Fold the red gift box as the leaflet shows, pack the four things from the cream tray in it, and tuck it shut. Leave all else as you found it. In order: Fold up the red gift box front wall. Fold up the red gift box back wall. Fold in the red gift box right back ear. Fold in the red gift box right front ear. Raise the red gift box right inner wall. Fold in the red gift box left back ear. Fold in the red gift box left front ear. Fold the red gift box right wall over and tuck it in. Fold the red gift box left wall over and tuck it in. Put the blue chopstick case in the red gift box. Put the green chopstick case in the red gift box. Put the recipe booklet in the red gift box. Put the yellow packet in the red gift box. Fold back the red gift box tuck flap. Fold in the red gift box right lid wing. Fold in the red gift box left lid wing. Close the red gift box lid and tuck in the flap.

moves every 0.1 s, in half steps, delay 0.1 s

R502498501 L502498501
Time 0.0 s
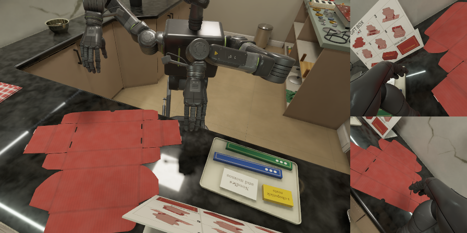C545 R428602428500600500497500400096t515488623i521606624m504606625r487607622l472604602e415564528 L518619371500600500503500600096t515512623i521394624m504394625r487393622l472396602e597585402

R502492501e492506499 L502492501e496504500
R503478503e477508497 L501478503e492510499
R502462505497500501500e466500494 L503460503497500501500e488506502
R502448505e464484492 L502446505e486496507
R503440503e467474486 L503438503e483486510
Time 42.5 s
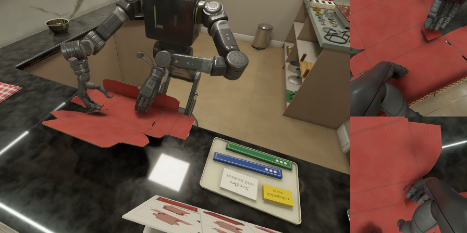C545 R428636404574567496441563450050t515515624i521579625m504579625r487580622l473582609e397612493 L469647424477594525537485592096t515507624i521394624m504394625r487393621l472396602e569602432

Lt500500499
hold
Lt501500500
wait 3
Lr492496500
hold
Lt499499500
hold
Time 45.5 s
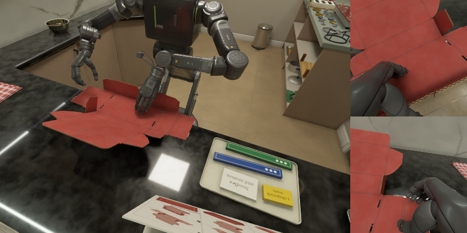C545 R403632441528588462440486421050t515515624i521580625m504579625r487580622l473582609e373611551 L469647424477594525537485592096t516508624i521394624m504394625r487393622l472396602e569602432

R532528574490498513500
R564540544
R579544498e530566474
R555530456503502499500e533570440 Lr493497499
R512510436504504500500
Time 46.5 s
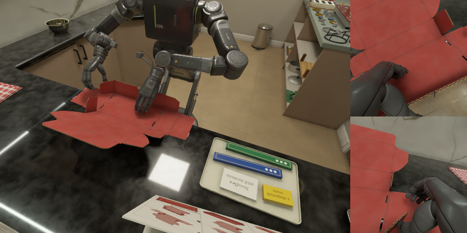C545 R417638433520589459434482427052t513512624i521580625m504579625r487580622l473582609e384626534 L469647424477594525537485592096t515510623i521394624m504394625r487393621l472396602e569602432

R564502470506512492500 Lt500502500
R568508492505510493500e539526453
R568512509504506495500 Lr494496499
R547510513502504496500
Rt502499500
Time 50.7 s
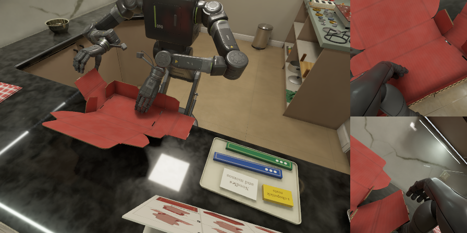C545 R410619437474580446465440428060t514509624i521584625m504584625r487585622l473587609e381622535 L469647424477594525537485592096t516508623i521394624m504394625r487393621l472396602e569602432

R567482463521500491500e540508393
R540492476t501502501
Rt501501501
hold
Rt501500500
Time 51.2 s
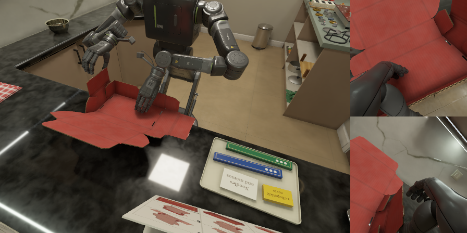C545 R419616433477586454463449423058t514511625i521584625m504584625r487585622l473587609e386623521 L469647424477594525537485592096t516508623i521394624m504394625r488393621l472396602e569602432

Rt502500500
Rt502499500 Lt499500500
Lr493498501
hold
Rt500499499
hold
Rt500498499
Lr493498499
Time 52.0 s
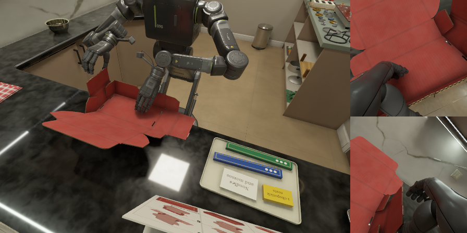C545 R419616433478586454463448423060t515509624i521584625m504584625r487585622l473587609e386623521 L469647424477594525537485592096t515508623i521394624m504394625r488393622l472396602e569602432

hold
Lt501500500
hold
Rt500500501
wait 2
Rt501500500
Rt501499500i500501500m500502500r500501500l500501500
R484504496510496496500t501493500i500507500m500507500r500507500l500504500
R459508494521490491500t501486499i500512500m500512500r500512500l500508498 Lt499500500
R435504499528488484500t501479498i500516500m500516500r500516500l500511496
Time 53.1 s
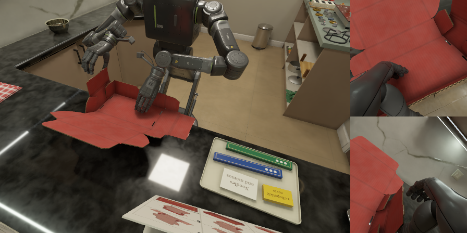C545 R417617433480588457464453420069t515505625i521589625m504588625r487589622l473590609e384621523 L469647424477594525537485592096t516508623i521394624m504394625r488393621l472396602e569602432

R423496509527488477500t501478495i500512500m500516500r500515500l500511495
R442482515523490471500t501484494i500507499m500510500l499509496
R479468515520492467500t500497499i500504499
R528472511516494468500t500505502 L507524499517498496500
R566492503513496473500t501507503 L509520495523498497500
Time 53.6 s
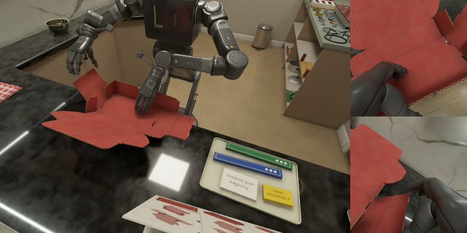C545 R406614437504597475464478409096t516482621i521604625m504606625r487606622l472602603e377613528 L469647424477594525537485592096t515508623i521394624m504394625r487393621l472396602e569602432

R590512498510496476500t499504502 L510518491528498496500
R596522494507496479500e530524458 L513516490529498497500
R598528493506498481500e535528458 L513514490529496497500
R597530490506498485500 L513514490528496496500
R598534489509500489500 L513514490528496494500r491497500
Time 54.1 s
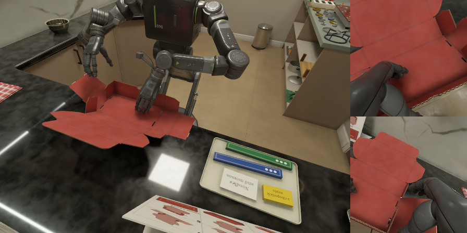C545 R429617438524595482463491407096t515487623i521606624m504606625r487606622l472603603e385619517 L469645422476590537536473589096t515508623i521394624m504394625r490394622l472396602e569600431

R595538490509500495500 L515512489528496494500r490497500
R592546488508500497500 L514514493524496495500
R583554489508500497500 L512516498
R557570487508500497500 Lt501500500r489496499
R525586487508500497500 Lr488496499
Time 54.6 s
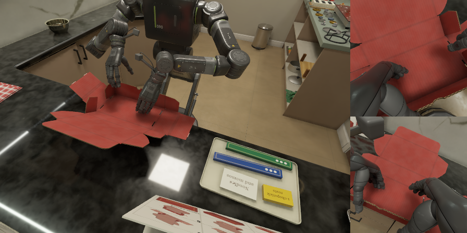C545 R451629435529595488463500407096t515487623i521606624m504606625r487606622l472603603e397627508 L470643420476586546535463586096t516508623i521394624m504394625r489394622l472396602e569600431

R495590474507500499500
R482578456505500498500 Lr489496499
R482562456506500496500e501502503 Lt499500500
R490546472508500497500
R496528490507500499500 Lt499501500
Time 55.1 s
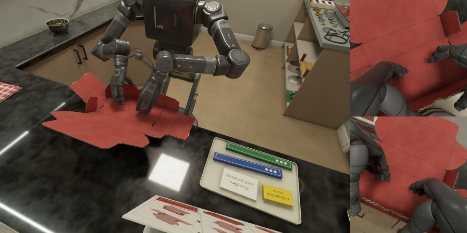C545 R450648428531595494463507407096t515487623i521606624m504606625r487606622l472603603e399631511 L470643420476586546535464586096t516508623i521394624m504394625r486394622l472396602e569599431

Rt500501501 L507522505t499503500r491495499
R501516498r499501500 Lt500503500
Rt500502501 Lt500502500r492496499
Rm499500500r498501500 Lt500501500r492497499
L506512502t500498501i500503501m500505501r498502499l500502501
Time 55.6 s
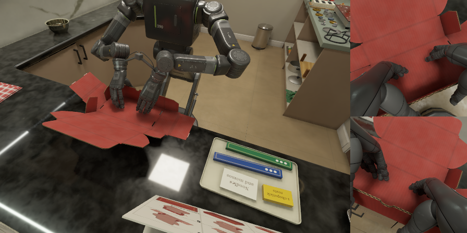C545 R450649428530595494463506407096t515487623i521606624m505606625r489606621l472603603e399631511 L471643421476586546535464586096t515512623i521394624m504394625r486393622l472396602e569599431

L504474500t500492501i500509501m500510500r500509500l500506503
Rr498501500 L506430496510498498500t500488501i500511501m500513500r501513500l500508504
L511398483506498502500t500488500i500512500m500512500r502513500e509450489
Rr498502500 L527404470502498505500t500488500i500511500m500512500r501512500l501505502
L554434449502496512500t500487500i500512500m500512500r501512500l501507503
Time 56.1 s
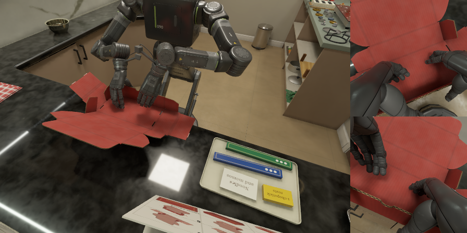C545 R450649427530595494463506407096t515488623i521606624m504606625r488606621l472603603e399631511 L473629419476584548534461585075t515498624i521408625m504409625r487407621l472404606e571592430

L573460433500494515500t500497500i500501500m500502500r500507500l500509503
R499512497511498494500r497503500 L583474424499494517500t500487500i500505500m500502500r500506500l500511502
R499512497515498491500 L584476422499494519500t500498500i500503500m500503500r500502500l500504500
R497512497517500490500 L584480422499494519500t500496500m500505500r500504500l500504500
R497514497519500491500 L579486420501492513500t500496500i500503500m500502500l500502500
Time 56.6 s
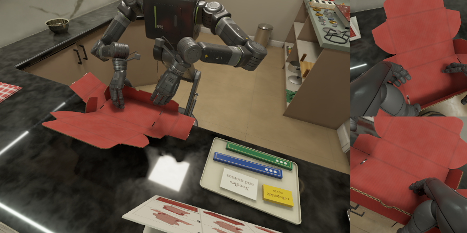C545 R450648427531595497463509408096t515488623i521606624m504606625r488606622l472603603e399630510 L491619402462580546535466587053t515486625i521418626m504418625r487417621l473415609e589591436

R497514497519498491500r497503500 L560504419504486502500t501479496i500511499m500504499e515490506
R497516497519498491500t500501500 L537526416509480489500t500501500i500502500m500501500
L519542417511474479500t499506500
L506552422511474474500
L500558426511474472500
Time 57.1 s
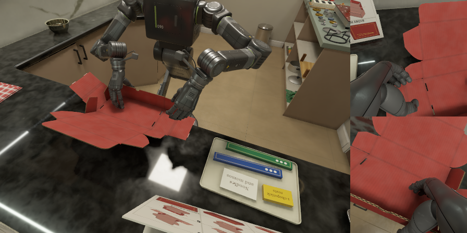C545 R450647426533594503463516409096t515488623i521606624m504607625r488606622l472603603e399629507 L503624382459580545519460590047t515483624i521422626m504421625r487420621l473418609e584589434

L492564430511476472500
Rr497504499 L478578443508482480500
Rr497505499 L466584462503490488500
Rt500501500 L473560482
Rt500502500 L485524494
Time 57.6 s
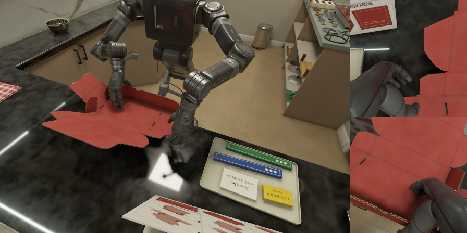C545 R450647426533594503463516409096t515488623i521606624m504607625r488605622l472603603e400629507 L500641368465582545499452588049t515485624i521421626m504420625r487420621l473418609e567593429

Rr496506499
Rt500502500 L498502499
Rr496506499
Rt500502500r496506499
Rt500502501
Rt500502501r496507499
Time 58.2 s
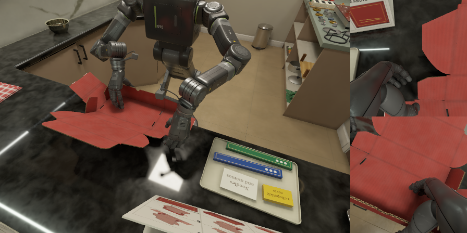C545 R450647427533594503463516409096t516491623i521606624m504607625r488606622l472603603e400629507 L499643368465583544499453588049t515485624i521421626m504420625r487420621l473418609e567593429

hold
Rr495507498
Rt500501500
hold
hold
hold
Rr495507498
hold
Rr495508498
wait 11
Rr496508498 L492502499
L463506511497500501500
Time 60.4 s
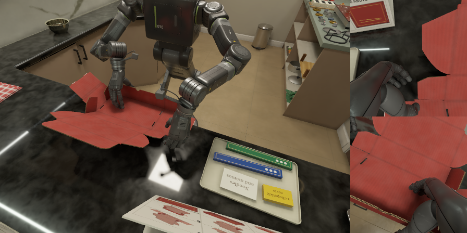C545 R450647427533594503463516408096t516492623i521606624m504607625r487607622l472603603e400629507 L499643368465583544499453588049t515485624i521421626m504420625r487420621l473418609e567593429

L439506522494500504500e489504500
L456488538486498512500
L491466548482496518500
Rr495509498 L510456558482496523500
L503456562491498522500
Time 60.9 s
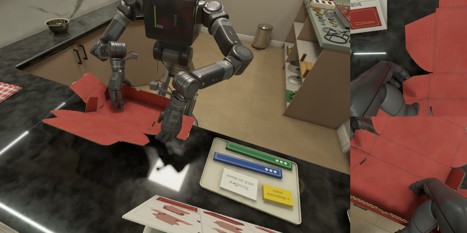C545 R450647427534594503463516408096t516492623i521606624m504607625r488606622l472603603e400628507 L492639377457583535501462592050t515485624i521419626m504420625r487420621l473418609e578594432

L482460555509498519500
L460468544525498513500
L442480530534496506500i500503499
L433490516535492499500
Rr496508497 L428502501535488495500
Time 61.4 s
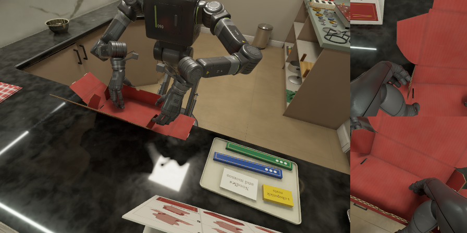C545 R450647427533594503463516408096t516492623i521606624m504607625r487607622l472603603e400628507 L485631389447572544502450586050t515485624i520420625m504420625r487420621l473418609e575594431

L428514490532486490500i501502500e407490474
L433528479532486490500e399490478
L442532474529486488500
Rr496508498 L463526480518490492500
L484510491508496497500i500499501
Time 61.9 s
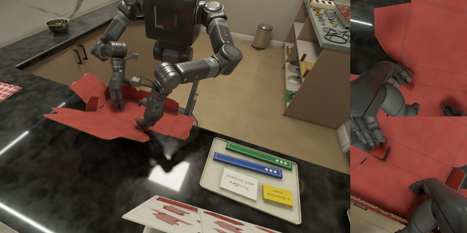C545 R450647427534594503463516408096t516492623i521606624m504606625r487607621l472603603e400629507 L469635386446563556488429569049t515485624i521423625m504420625r487420621l473418609e552593427

Rr496508498 L500504496i500498501
hold
Li500498500
Li500498500
hold
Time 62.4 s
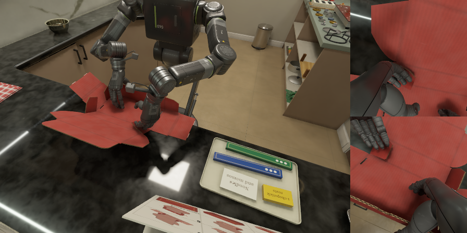C545 R450647427534594503463516409096t516492623i521606624m504606625r488607621l472603603e400629507 L468635386446562556487428568049t515485624i521422626m504420625r487420621l473418609e551593427

Li500498500
Li500498500
L498504495
L497504492
hold
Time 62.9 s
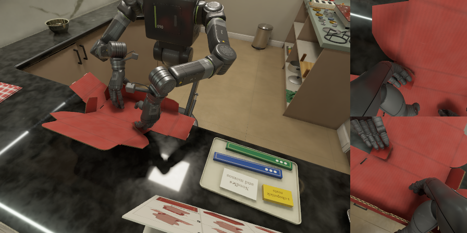C545 R450647427534594503463516408096t516492623i521606624m504606625r488607621l472603603e400629507 L468636386446562556487428568050t515485624i521421626m504420625r487420621l473418609e551593427

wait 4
Rt499501500
hold
hold
hold
Li499499499
hold
hold
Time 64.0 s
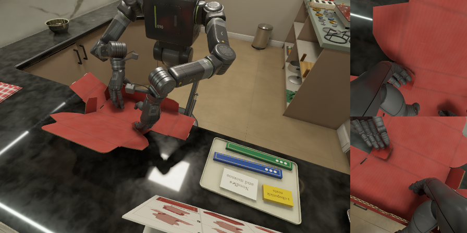C545 R450647427534594503463516409096t515492623i521606624m504606625r488607621l472603603e400629507 L468636385446563556487428568050t515485624i520421625m504420625r487420621l473418609e551593427

Rr496508499 Li500499500
hold
Li501499501
Rr496508497
L510494502493504501500
L533480514480510507500
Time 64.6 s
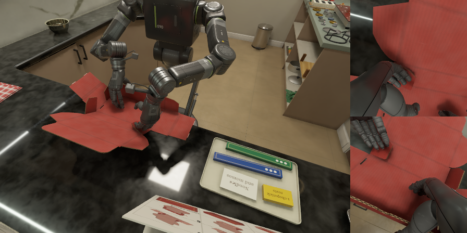C545 R450647427533594503463516409096t515492623i521606624m504606625r488607622l472603603e400629507 L468636385446563556488428568050t515485624i521420625m504420625r487420621l473418609e552593427

L556474517470514509500
L567480510466514510500
L568492502466514508500i500501500
Rt501500500 L569498496465514505500
L566500497464512503500
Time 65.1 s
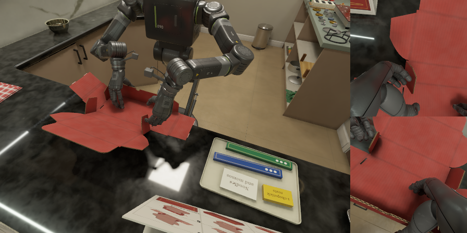C545 R450647427534594503463516409096t515492623i521606624m504606625r488607622l472603603e400629507 L485632388447574542502451587050t515485624i521420626m504420625r487420621l473418609e577594432

Rr495508497 L559498505463508500500
L552500515463506495500
L551498519463504495500
L550500521463504495500
Rt500501500m501500500r496508498 L547498522463504495500e563484541
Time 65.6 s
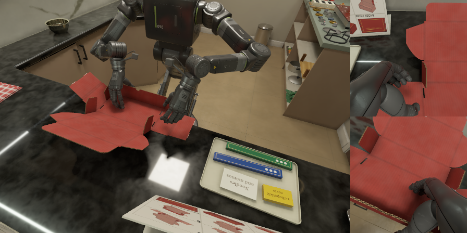C545 R450647427534594503463516408096t516491623i521606624m503607625r487607621l472603603e400629507 L500632390450585518506483598050t515485624i521421626m504420625r487420621l473418609e596593441

Rt499501500 L547500522464504494500
L548500520464504494500
L549502523461504495500
Rr496507499 L548500524461504495500
L541508541469504496500
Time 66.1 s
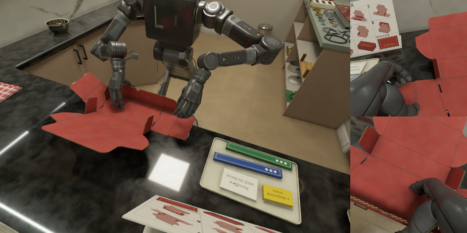C545 R450647427534594503463516409096t515492623i521606624m504607625r487607621l472603603e400628507 L512632395454589493509513599050t515485624i521421626m504420625r487420621l473418609e611590454

L528524568482504497500
L495538576
L450544559
L428536516503498499500
L437520463503494499500
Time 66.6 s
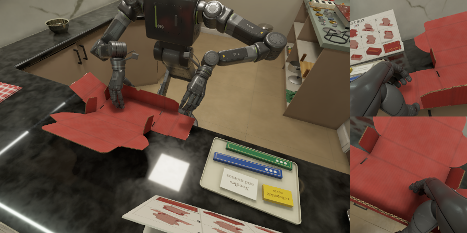C545 R450647427533594503463516409096t515492623i521606624m504607625r487608622l472603603e400628507 L511638410455588483512524596050t515485624i521421626m504420625r487420621l473418609e611596455

Rr496506498 L447506435505490498500e443528450
Rt501500500 L441500434509486499500e430524445
L427500457511484500500e419530445
L417502487511484500500t502499501e412536451
L421502519510486502500e418534462
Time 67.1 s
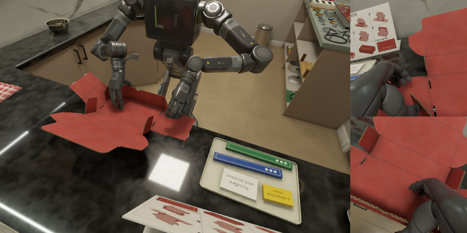C545 R450647427533594503463516409096t516492623i521606624m504607625r487607621l472603603e400628507 L496640398457589485501518598051t513487624i521421626m504420625r487420621l473418609e592604443

L431504545509488504500e430532475
L452504547t503499500
L473504528t503501500
L491502507503498499500
Rt499501500r496506499 L498502499
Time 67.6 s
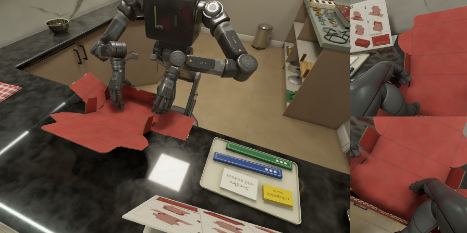C545 R450647427534594503463516408096t516491623i521606624m504607625r487608621l472603603e400629507 L484641407456589486495513599048t516484625i521421626m504420625r487420621l473418609e582609439

Lt500502500
Lt499503500
Rt499501501
Lt499503499
Rr496505499 Lt498503499
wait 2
Lt497504500
Rr496504499
Lt497504500
Lt497504500
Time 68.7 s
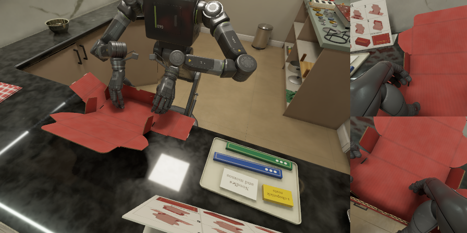C545 R450647427534594503463516408096t515491623i521606624m504607625r487608621l472603603e400629507 L484641407457589487494512599050t515486624i521421626m504420625r487420621l473418609e582609439

Lt497504500
Rt499502500 Lt497504500
Rr496503499
hold
hold
Rr497503500
Rr497502500
hold
Lt497503500
hold
hold
Rr497502501
Rr497501501
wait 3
L532500470494506498500
L560498443492512499500t498502500
L565488436495516507500
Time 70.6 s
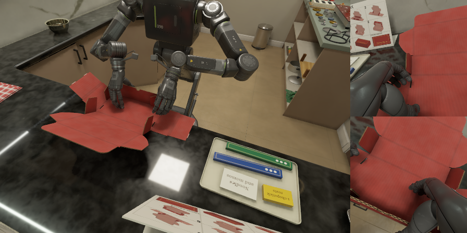C545 R450647427533594503463516408096t515491623i521606624m504607625r488606622l472603603e400629507 L489640402457589486497515599053t513488624i521421626m504420625r487420621l473418609e588606441

Rr496502499 L543478449501520518500t501499500
L515470459507518525500t502498500
L494468463514518530500e527472509
Rt501501500r496502500 L482466465517516533500e513472499
L480466466517516533500t501499500e506478496
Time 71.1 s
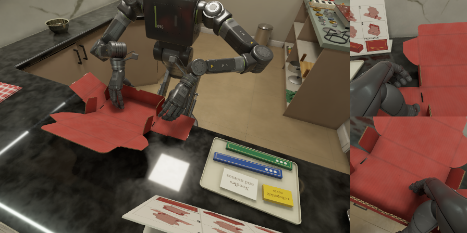C545 R450647427534594503463516408096t515491623i521606624m504607625r488607621l472603603e400628507 L493633392438578500511508599051t515487624i521421626m504420625r487420621l473418609e599598445

L480466466517516533500
L480466466517516533500
Rt500500501 L479468467517516533500
L479468467517516533500
L480468466517516531500
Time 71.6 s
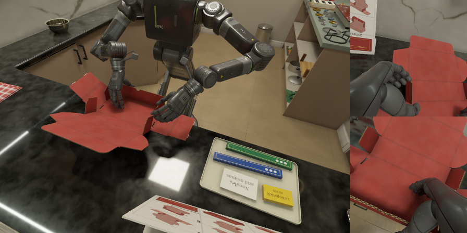C545 R450647427534594503463516408096t516490623i521606624m504607625r487607621l472603603e400628507 L487623384419554522525498597051t515486625i521421626m504420625r487420621l473418609e597595442

L478470465519516532500
Rt500502500r496502501 L473476467519516534500
L467492471516516530500
L456532480509510521500
Rr496503500 L450568490
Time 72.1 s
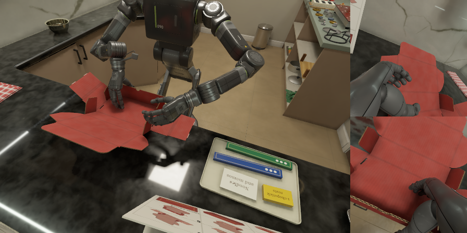C545 R450647426533594503463516408096t516492623i521606624m504607625r488606622l472603603e400628507 L479622378413531537537493593051t515486625i521421626m504420625r487420621l473418609e585607440

Rt499501501 L467566512
L496538531497500501500
Rr496504499 L515510543495500502500
Rt500501500 L519494549492500503500
Rr496504499 L519494553490500502500
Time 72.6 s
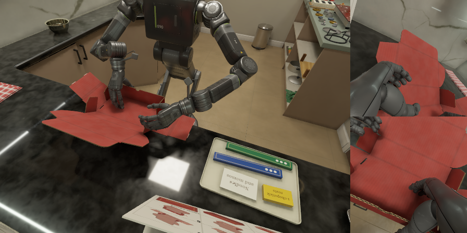C545 R450647426533594503463516408096t515492624i521606624m504607625r487606622l472603603e400628507 L479628386412531536537498593051t515486625i521421626m504420625r488419621l473418609e587613444

Rr496504499 L518500555490500502500e550496531
L516508554492500503500r499502500l500501500e545500532
L515516554492502503500e537510535
Rr496504499 L511526546489502506500
L509530536484502508500r499502500
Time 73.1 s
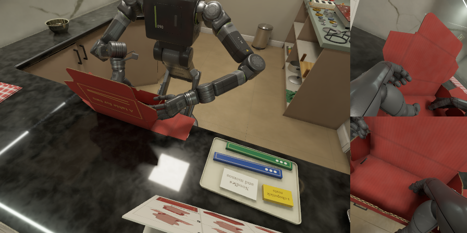C545 R450647427533594503463516408096t515492623i521606624m504607625r487607621l472603603e400628507 L484629399411531533537509593050t515486624i521421626m504420625r488420622l473418609e597615453

L504530521476500510500l500501500
L500526511472500510500
L499522502476500510500r498501500
L498518499484500506500
Rr496503500 Lr497501500
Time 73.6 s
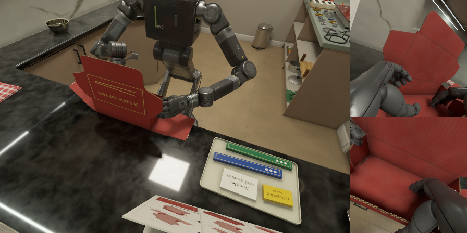C545 R450647427534594503463516408096t515492623i521606624m504607625r487607621l472603603e400628507 L485633402408529526535531589050t517485625i521421626m504420625r489420621l472419609e593629463

hold
Rr496503500 Lt497501500
Lt496501500r497501500
Lt495502500
hold
Rt500497500 Lt495502499
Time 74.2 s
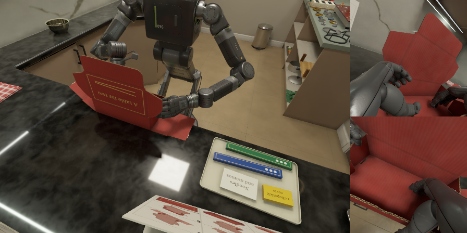C545 R450647427534594503463516408096t515492623i521606624m504607625r488607622l472603603e400628507 L485633402408529526535532588049t517485625i521421626m504420625r488420622l472419609e593630464

Rt500496500 Ll501499500
hold
Rt500499500 Lt495504500
Rr496502500
R497520501509500495500 Lt496505500r497501500l502499499
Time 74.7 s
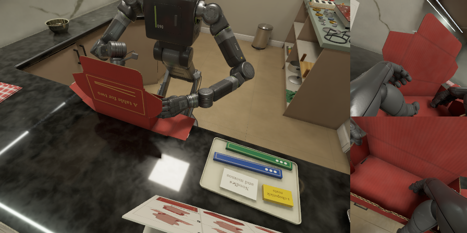C545 R450647427534594503463516408096t515487623i521606624m504607625r487607622l472603603e400628507 L485633402408529526535532588048t515484624i521421626m504420625r488420622l472418609e593630464

R498514504498500499500 Lt496505500
R500502506486500503500 L496514498
R503472519483500504500t500501500r496502499 Lt496505500
R506436526483500504500t500502500r500500499
R508412527488500504500t500501500r502498500 Ll502500501
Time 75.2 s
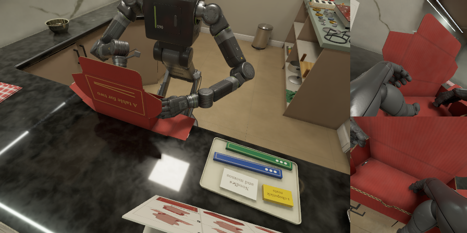C545 R451640430530595491463503407096t515489623i521606624m504607625r484609621l472603603e398629510 L485632401408529525534532588050t515486625i521421626m504420625r488420622l472418609e593630464

R509410521492500503500t500499500r503498500
R505438513496498500500
R500474504
R498496499 Lt496504499
hold
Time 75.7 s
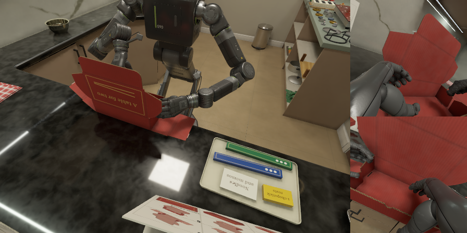C545 R452629432529595489463500407096t515487623i521606624m504607625r487607621l472603603e397626506 L485632401408529525534532588050t515486624i521421626m504420625r488420622l473418610e593630464

hold
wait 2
R497500501 Ll502500499
Lt496505500
Lr496502500
hold
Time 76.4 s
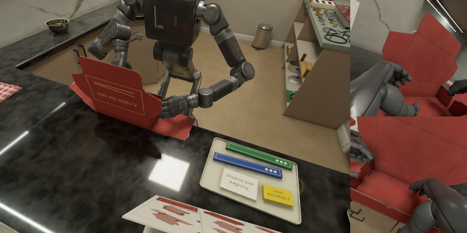C545 R452629433529595489463500407096t515487623i521606624m504607625r487607621l472603603e397626506 L485632401408529525534532588051t515486624i521421626m504420625r487420622l472418609e593630464

hold
R461484505497492507500t500505501i500492501m500494500r501494500l500496502 Ll502500500
R420466510493482512500t500511501i500486501m500489500r501488500l500491504 Lr497502500
R396456515489476515500t500512501i500487500m500487500r500487500l500491504
R394458517489474515500t500506500i500495500m500494500r500494500e425452566 Lt495503500
R396460515491474516500t500506500i500498500m500495500r500495500e432450569
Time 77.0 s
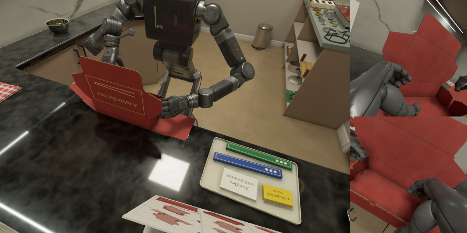C545 R434622436521597487478491403078t515499624i521592625m504594625r488594621l473590609e384619517 L485632401408529525534532588051t515486624i521421626m504420625r487420622l472418609e593630464

R397466518491474516500t500506500i500496500m500498500
R404484527491472516500t500516500i499491500m500496500
R408506540494468515500t500504500i500498500m500499500 Ll502500501
R414518546496466516500t500497500i500503500m500499500
R417522550496464516500
